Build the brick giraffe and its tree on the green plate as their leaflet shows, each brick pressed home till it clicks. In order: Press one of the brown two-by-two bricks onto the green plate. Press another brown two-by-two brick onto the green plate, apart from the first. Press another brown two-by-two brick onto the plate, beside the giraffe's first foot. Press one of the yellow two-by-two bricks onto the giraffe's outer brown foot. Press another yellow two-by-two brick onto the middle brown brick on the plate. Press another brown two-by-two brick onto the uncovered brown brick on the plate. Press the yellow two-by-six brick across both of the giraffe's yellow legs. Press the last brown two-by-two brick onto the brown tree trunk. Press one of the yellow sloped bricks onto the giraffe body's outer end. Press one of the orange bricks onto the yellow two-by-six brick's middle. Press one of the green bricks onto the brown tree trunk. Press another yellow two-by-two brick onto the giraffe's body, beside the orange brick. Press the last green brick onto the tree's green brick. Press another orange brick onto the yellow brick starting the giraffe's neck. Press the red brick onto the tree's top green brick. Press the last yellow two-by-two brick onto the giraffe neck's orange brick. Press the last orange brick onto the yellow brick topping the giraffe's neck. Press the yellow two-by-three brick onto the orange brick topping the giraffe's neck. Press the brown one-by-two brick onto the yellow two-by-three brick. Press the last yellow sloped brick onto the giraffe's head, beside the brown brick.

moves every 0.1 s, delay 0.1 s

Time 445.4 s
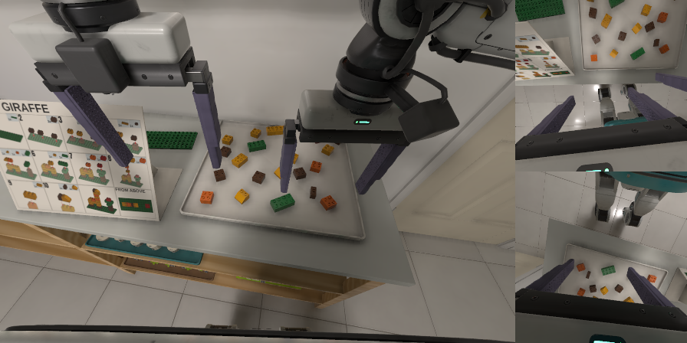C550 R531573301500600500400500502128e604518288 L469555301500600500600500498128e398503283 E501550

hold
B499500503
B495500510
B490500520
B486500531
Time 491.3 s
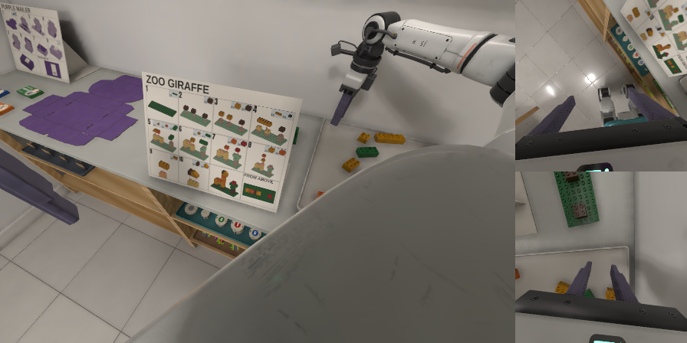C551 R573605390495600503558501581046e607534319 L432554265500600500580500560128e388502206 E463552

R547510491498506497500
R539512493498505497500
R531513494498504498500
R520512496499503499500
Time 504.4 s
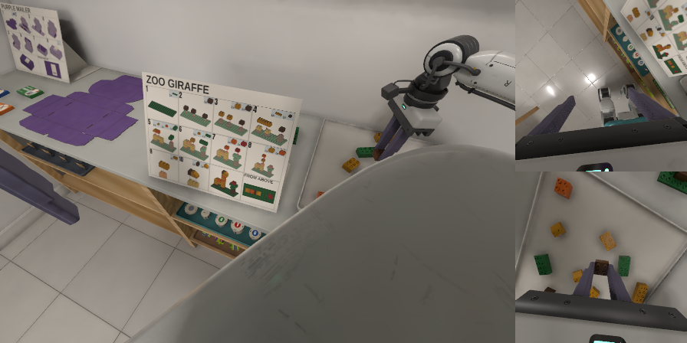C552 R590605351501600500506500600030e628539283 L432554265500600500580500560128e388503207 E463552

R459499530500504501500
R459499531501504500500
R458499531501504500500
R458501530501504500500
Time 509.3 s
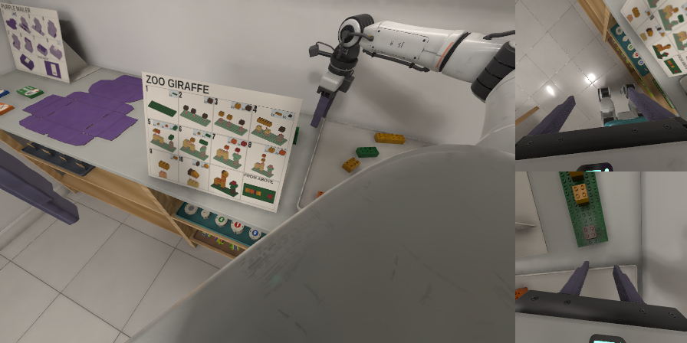C552 R556606390492599506561500580058e601534324 L432554265500600500580500560128e388502207 E463552

R538497495503517503500
R538498496503517503517
R538498496503517503500
R538499495503517502511
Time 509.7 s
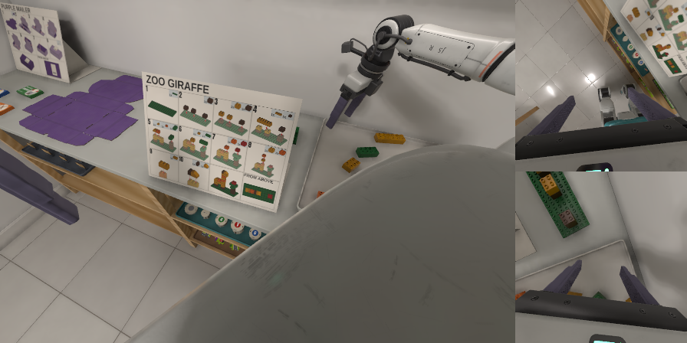C551 R573604389489599513579500561093e612535313 L432554265500600500580500560128e388502207 E463552

R538500495504517502500e516504474
R539501496504517502500e515506473
R539502496504518502500
R539503495504518501500
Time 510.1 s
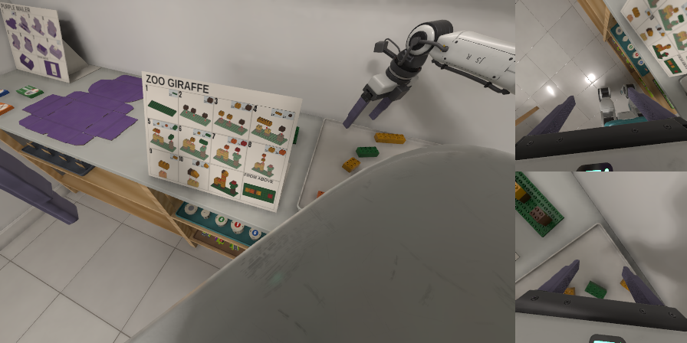C552 R590604387490597522593501538104e620536302 L432554265500600500580500560128e388502207 E463552

R539504495504517500500
R539505496504517500503
R539507496505517501500
R538508495505516500500e507504480
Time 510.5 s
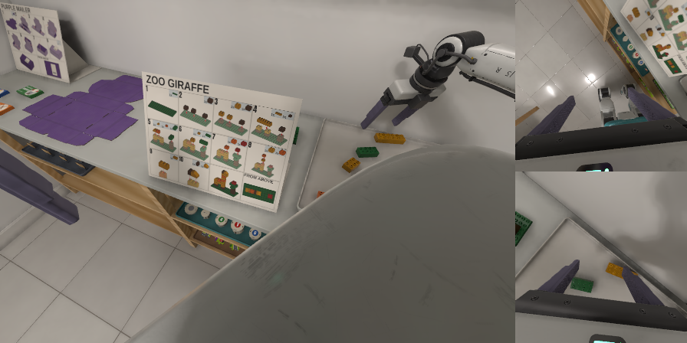C551 R607606385496595530599500512104e625537292 L432554265500600500580500560128e388502207 E463552

R533510496504514500500e505504484
R526511497503512500500e503503489
R518512498502508499500
R510512499501505499500
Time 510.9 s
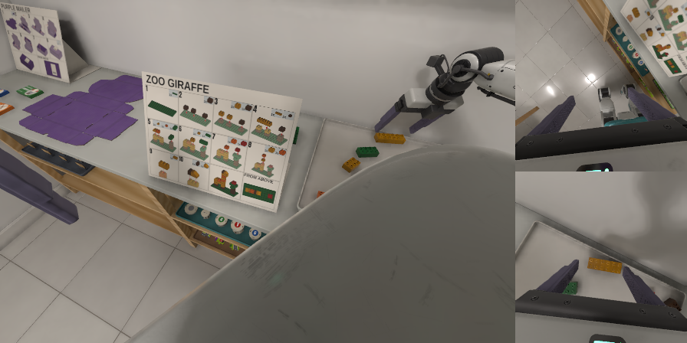C552 R620611383502594535600501492107e627539285 L432554265500600500580500560128e388502207 E463552

R505509500
R501506500
hold
hold
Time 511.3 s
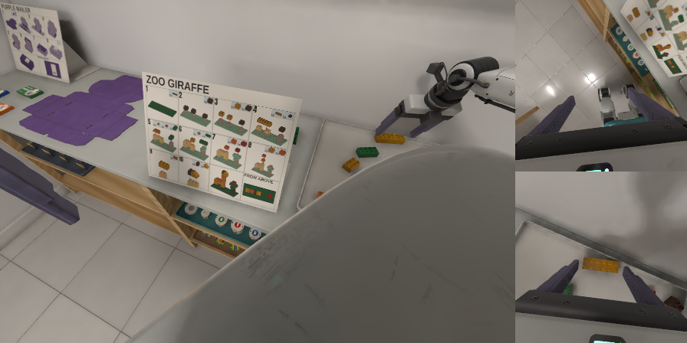C552 R622614383504593535599500489107e627539285 L432554265500600500580500560128e388502207 E463552

hold
R500504500
R500509499
R500512499
R500512500
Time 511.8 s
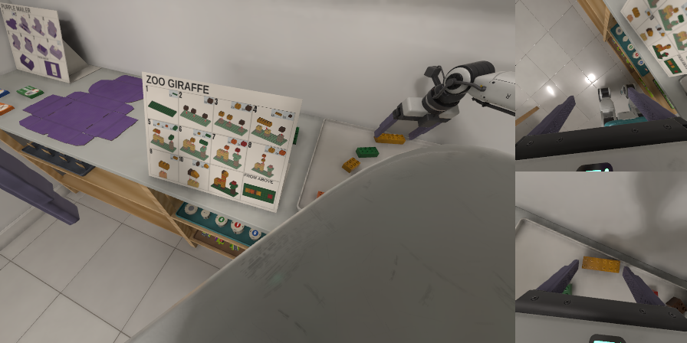C552 R622617383504593535599500489107e627539285 L432554265500600500580500560128e388502207 E463552

R500510500
R500506500
hold
hold
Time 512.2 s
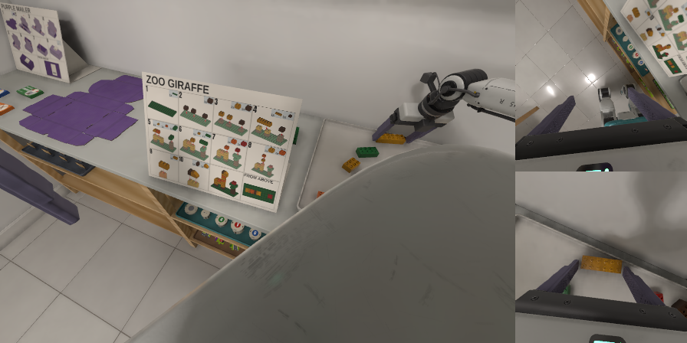C552 R622620383504593535599500489107e627538286 L432554265500600500580500560128e388502207 E463552

R500500500500499500477
hold
hold
hold
hold
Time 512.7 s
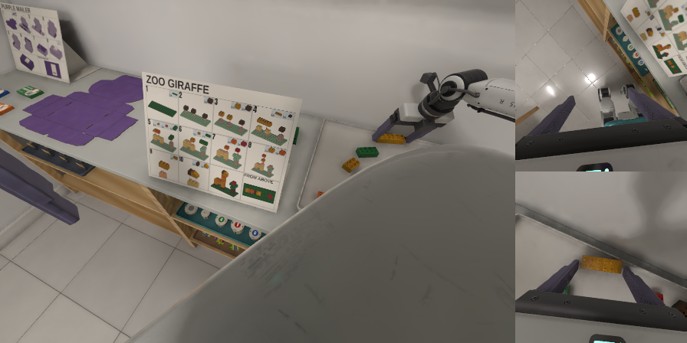C552 R622620383504593535600500490107e627538286 L432554265500600500580500560128e388502207 E463552

hold
R499499500
R497494500
R492489501
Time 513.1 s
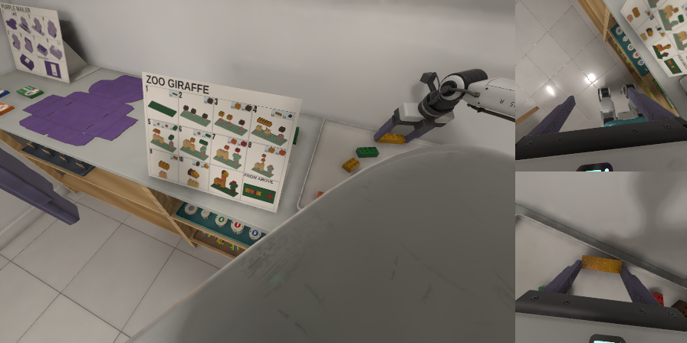C552 R621620383504593535600500490094e627538286 L432554265500600500580500560128e388502207 E463552

R480484503500501500500e499502503
R468481505500502500500
R457482507500502500500
R451485507500502500500
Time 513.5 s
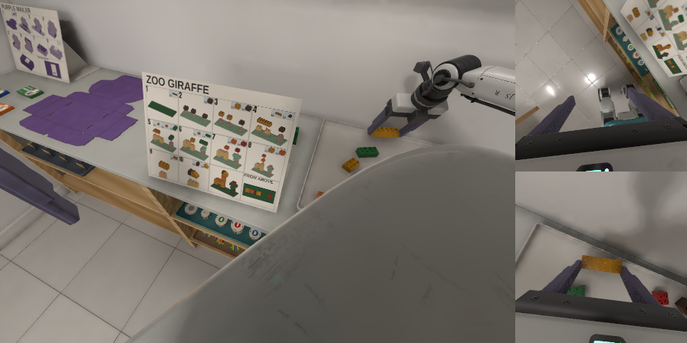C552 R611613384505593536599500488094e627539287 L432554265500600500580500560128e388502207 E463552

R449487508
R448489508500502501500
R447491508
R447491508500501500500
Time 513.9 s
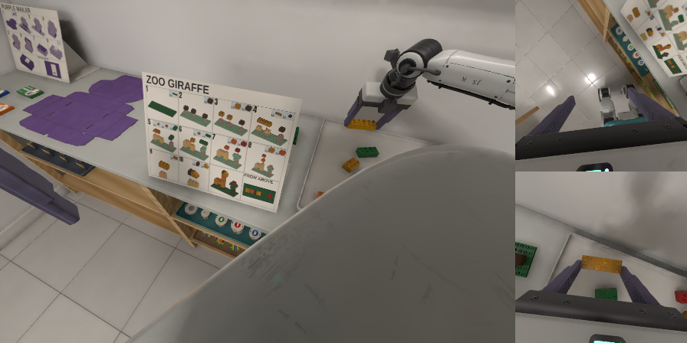C551 R589607388505593536599500485094e623537297 L432554265500600500580500560128e388502207 E463552

R447492508500502500500
R447494508
R447494508500502501500
R447495508
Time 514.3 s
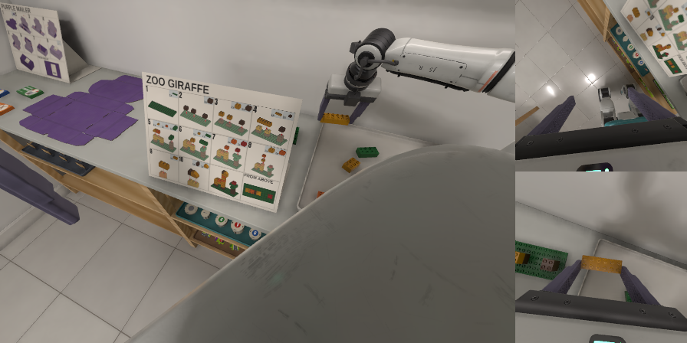C552 R565604391506593535599500483094e614535311 L432554265500600500580500560128e388502207 E463552

R447496508500502500500
R446497508e464494532 Le500500499
R447498508500502500500
R447498508
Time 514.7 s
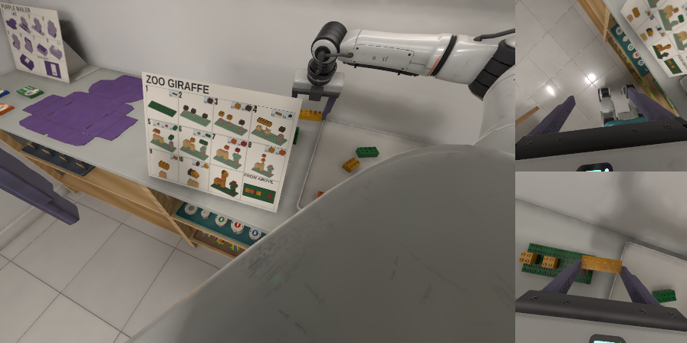C552 R542602394507593535598500480094e600533325 L432554265500600500580500560128e388502207 E463552

R447500507500502500500
R447501508
R448503508501501501500
R451506507501502501500
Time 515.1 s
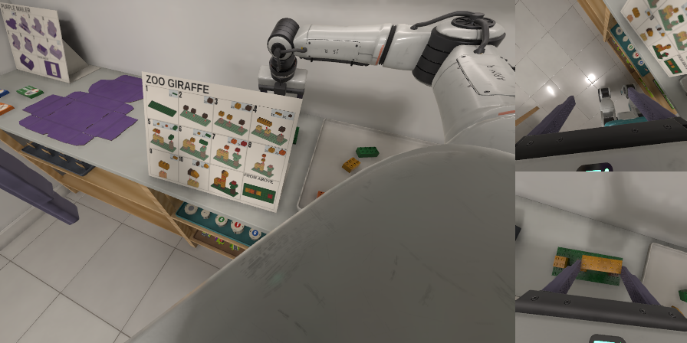C552 R519602398509594534597499477094e581532336 L432554265500600500580500560128e388502207 E463552

R458508506
R467509505
R479510503
R489510501
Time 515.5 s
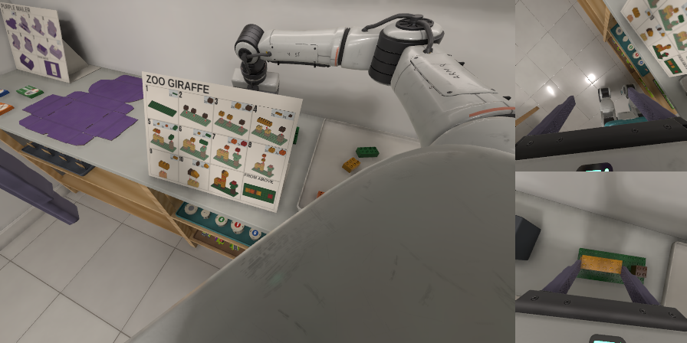C552 R502606400509593534597500475094e563534341 L432554265500600500580500560128e388502207 E463552

R496506501500501500500
R499502501500501500500
R500500500
hold
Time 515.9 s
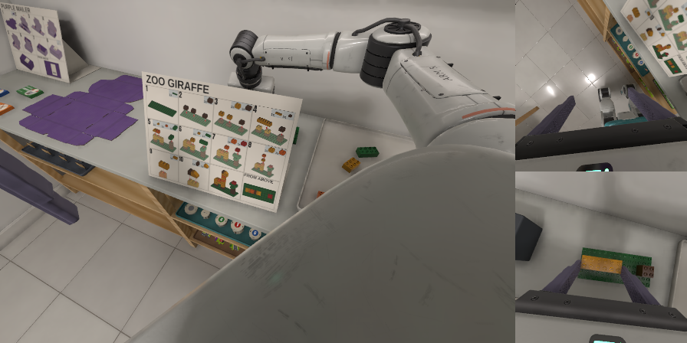C552 R500608400509593535597500474094e559535341 L432554265500600500580500560128e388502207 E463552

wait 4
R500501499
R500503499
R501505499
R500508500
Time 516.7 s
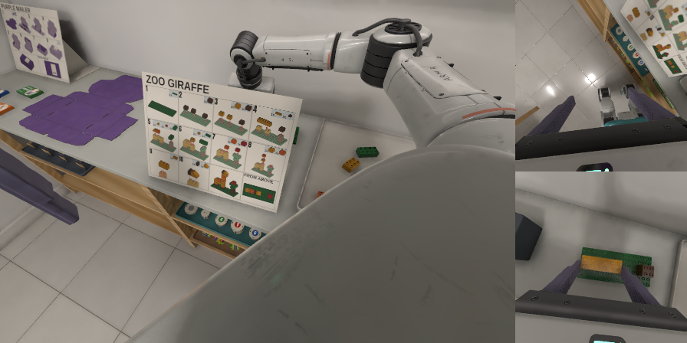C551 R500609400509593535597500475094e560535341 L432554265500600500580500560128e388502207 E463552

R500511500
R500517500
R501521500
R501520500
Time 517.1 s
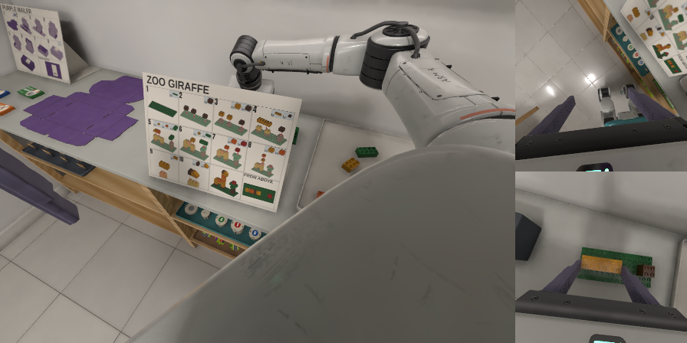C551 R500610401509593536597500474094e559536342 L432554265500600500580500560128e388502207 E463552

hold
hold
R501522500
R501524500
hold
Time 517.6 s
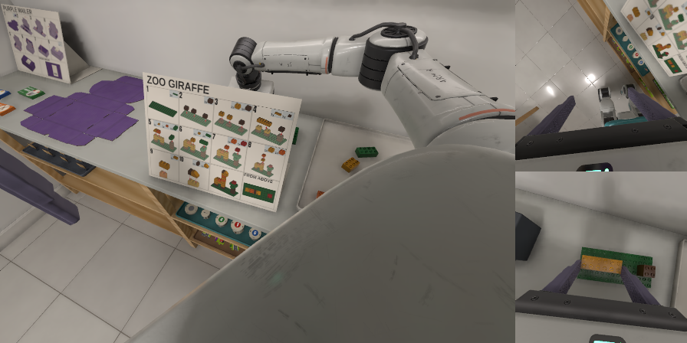C551 R500610401510593537597500474094e559536342 L432554265500600500580500560128e388502208 E463552

R501525500
hold
hold
R500514500e498500501
R500505499497499500512
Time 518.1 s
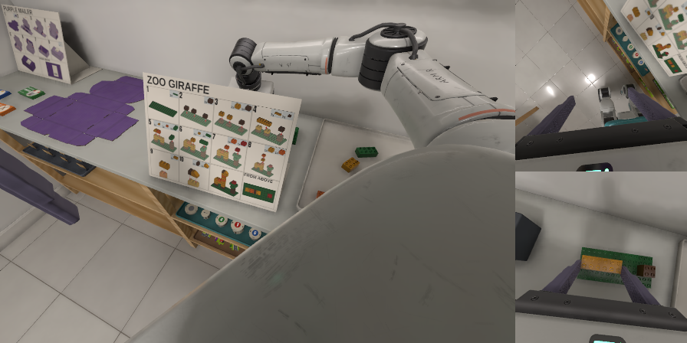C551 R500610401510592537597500474094e559536342 L432554265500600501580500560128e388502208 E463552

R500503499
hold
hold
R499499500
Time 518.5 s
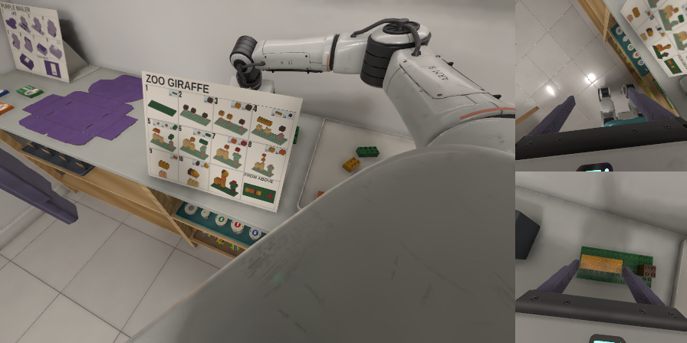C552 R500611400510593535597499475106e559535341 L432554265500600500580500560128e388502207 E463552

R499494500
R500488500
R500485500
R500487500
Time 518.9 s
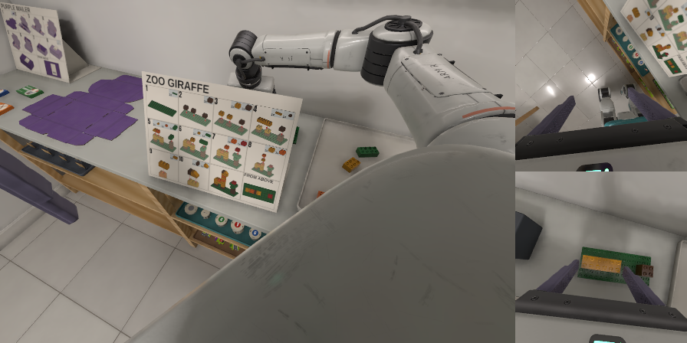C552 R500607400509593535597499475106e559534341 L432554265500600500580500560128e388502207 E463552

R500493500498501501500
R500498501495501502500
R501501502492500502500
R501502503489500503500
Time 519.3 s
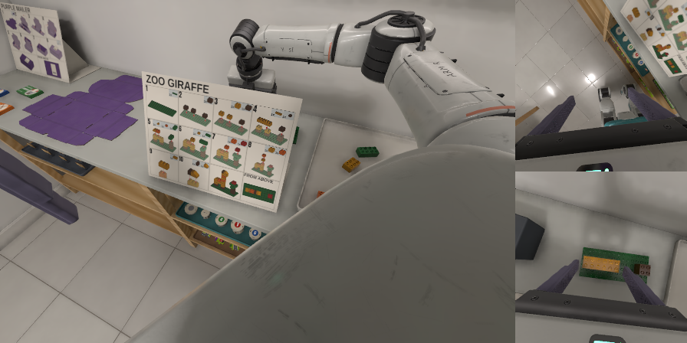C551 R500604400508595530597500474106e559533341 L432554265500600500580500560128e388502207 E463552

R501501503486500504500
R501501502485500504500
R500501502487500504500
R500501502490500503500
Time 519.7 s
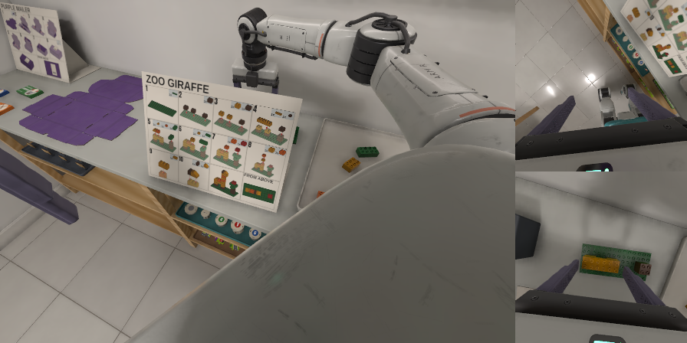C552 R501605401503600510597500474106e553534341 L432554265500600500580500561128e388502207 E463552

R501501501493500502500
R500500500496500501500
R500500501
hold
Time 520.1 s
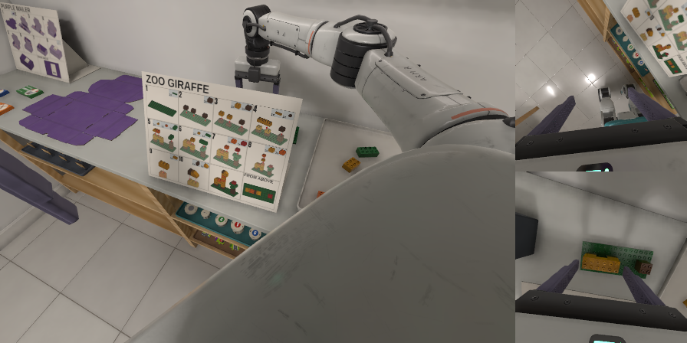C552 R501605402500600500597500475106e546535341 L432554265500600500580500560128e388502207 E463552

R500500500500500500500
R500500500500500500460
R500500500500500500460
R500500500500500500460
hold
R500500500500500500460
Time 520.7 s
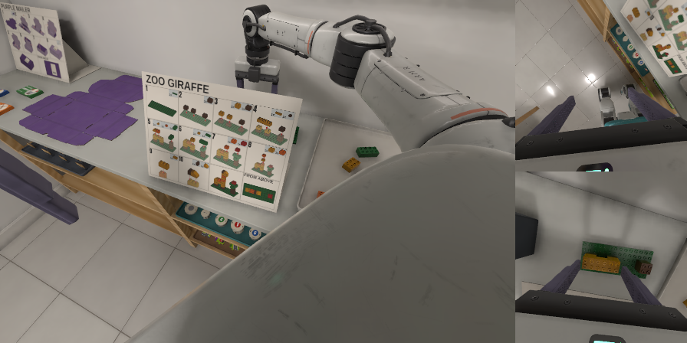C551 R501605402500600500597500475087e545535341 L432554265500600500580500560128e388502207 E463552

R500500500500500500475
hold
hold
R500501500
R500504500
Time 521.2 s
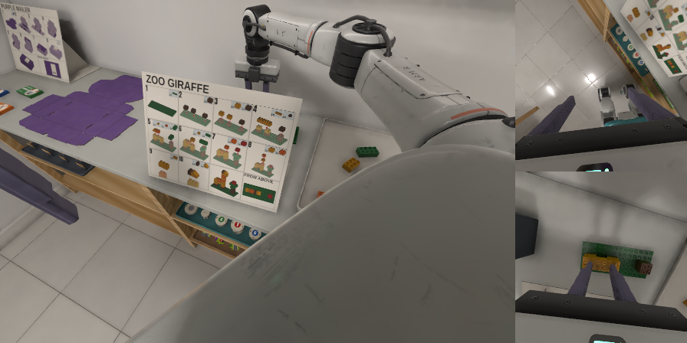C552 R501605402500600500597500475042e545535341 L432554265500600500580500560128e388502207 E463552

R500508500
R500511501
R500512501
R500515500
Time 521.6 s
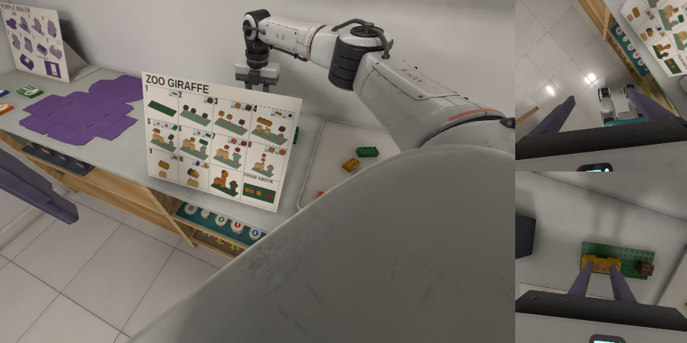C551 R501607402500600500597500475042e545536341 L432554265500600500580500560128e388502207 E463552

R500518500
R500519500
R501517500
R501508500
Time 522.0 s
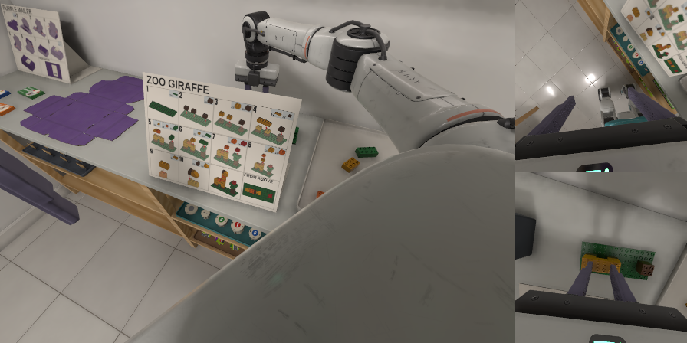C551 R501608403500600501597500475042e544537342 L432554265500600500580500560128e388502208 E463552

R500498500
R500495500
hold
hold
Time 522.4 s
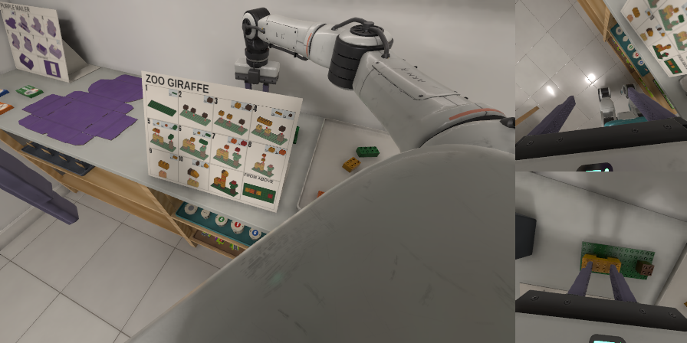C552 R501606402500600500597500475042e545536341 L432554265500600500580500561128e388502206 E463552

hold
R505495499500498500500
R511490497500496500500
R522490494500491500500
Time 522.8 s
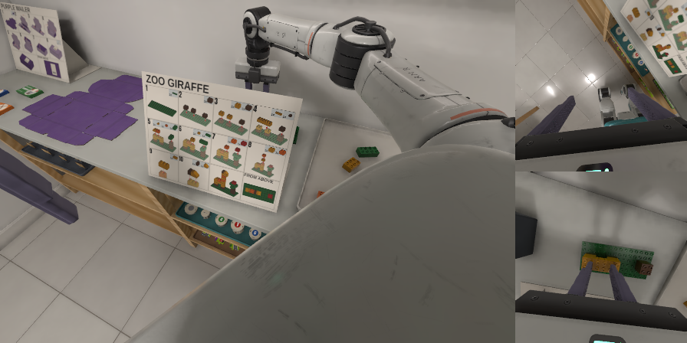C552 R502605401500600500597500476042e547535341 L432554265500600500580500560128e388502206 E463552

R533493491499486500500
R541496490498483500500
R545497489498482500500
R546499487499481500500
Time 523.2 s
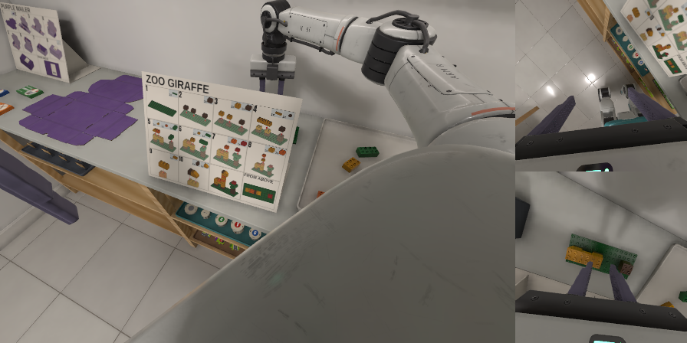C552 R515602398500600499600500494042e563534341 L432554265500600500580500560128e388502207 E463552

R546501487499481500500
R546502488498481500500
R546502488498481499500
R546502488498482499500
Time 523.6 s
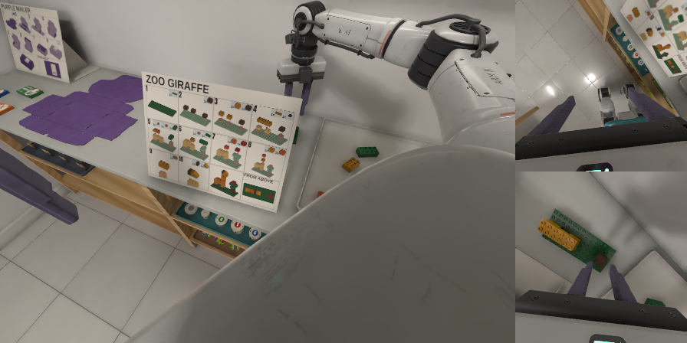C551 R535602393500600498597500523042e582534336 L432554265500600500580500560128e388502207 E463552

R546502488499482500500
R547502488499481500500
R547502488499481499503
R546502488498481499500
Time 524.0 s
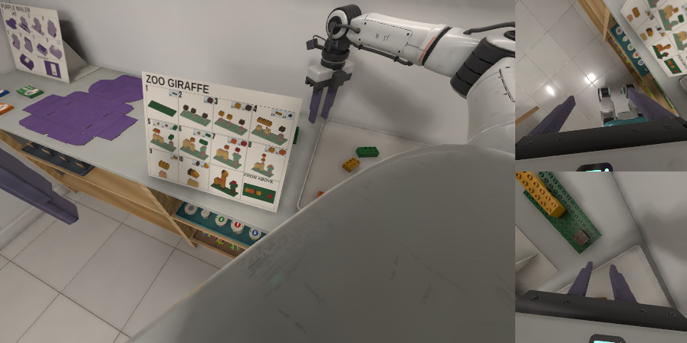C552 R555603388501600497587500550042e597534328 L432554265500600500580500560128e388502207 E463552

R546502487498481499500
R546502487499481499500
R546502488499481499500
R547502489499481499500
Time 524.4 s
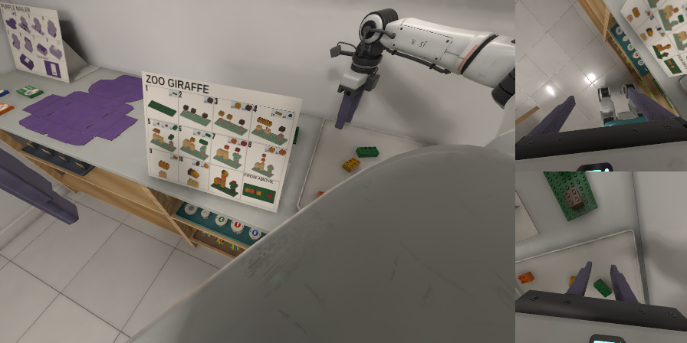C552 R575604382504600496569500572045e608535318 L432554265500600500580500560128e388502206 E463552

R547502488499481499500
R546502488499481499500
R546501488500481499500
R546501489500481498500e514503478 Le500500501
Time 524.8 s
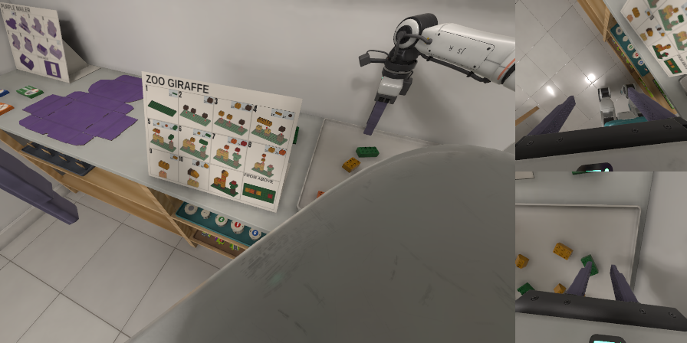C551 R596605377506600497545501589045e616534308 L432554265500600500580500560128e388502207 E463552

R546502489500481498500
R546502489499481499500
R547502488499481499500
R546502488500481499500
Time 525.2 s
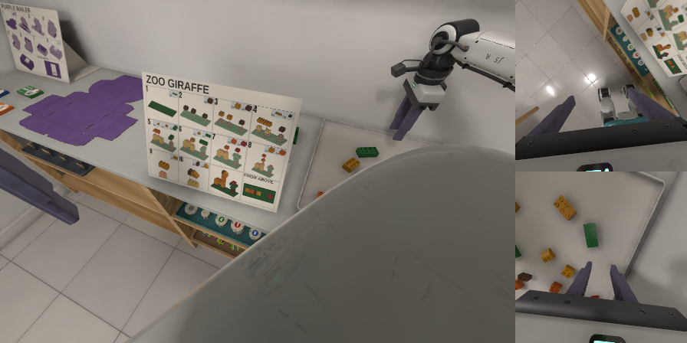C552 R616605372508600498518500598045e622535299 L432554265500600500580500560128e388502207 E463552

R546502488500481498500
R546502489500481498500e505501485
R546502489500481499500e504503487
R546502489500481499500e504502489
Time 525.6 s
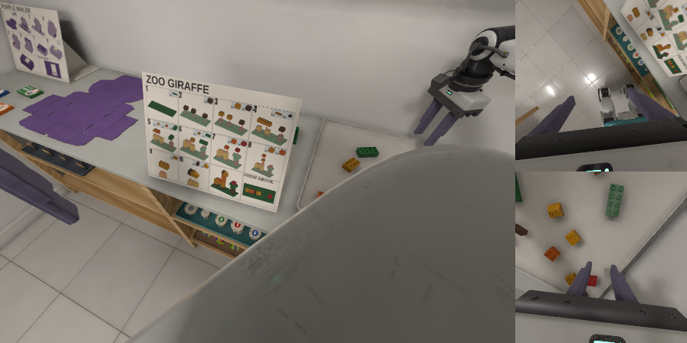C551 R636606367510600501489500599045e625535292 L432554265500600500580500561128e388502207 E463552

R546503489501481498500e503501491
R546504489501481498500e502502493
R544505489500481499500e500502499
R539506490500484499500e499503503
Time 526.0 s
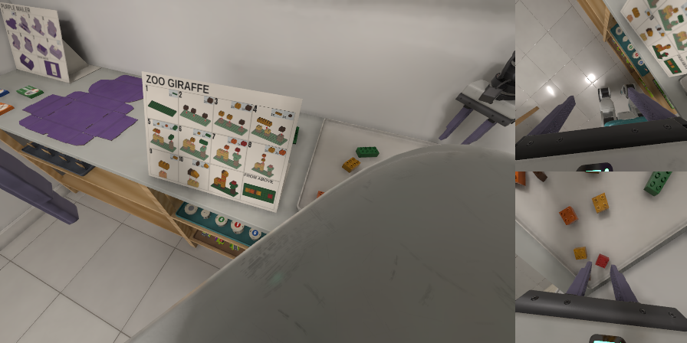C551 R657608363510599505462500592045e626536288 L432554265500600500580500560128e388502207 E463552

R532507493501487499500
R522508495500490498500
R514509497500494498500
R506508499500497499500
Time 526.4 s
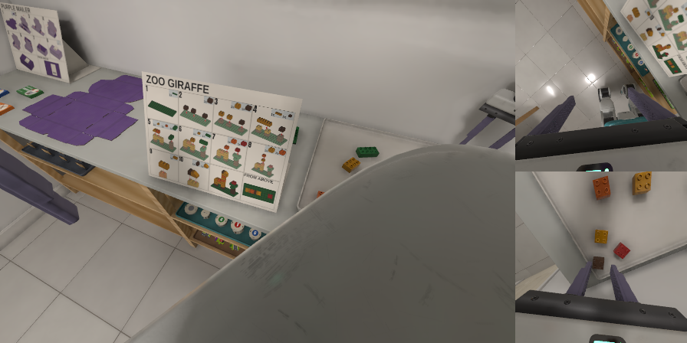C551 R671611359510599507444500583045e626537290 L432554265500600500580500560128e388502207 E463552

R502505500
hold
R500501500
hold
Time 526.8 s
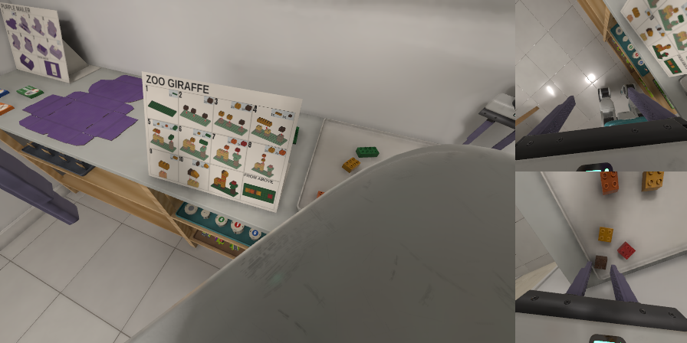C552 R672613359510599507441500581045e625538291 L432554265500600500580500561128e388502207 E463552

hold
R501504500
R502509501
R502512501
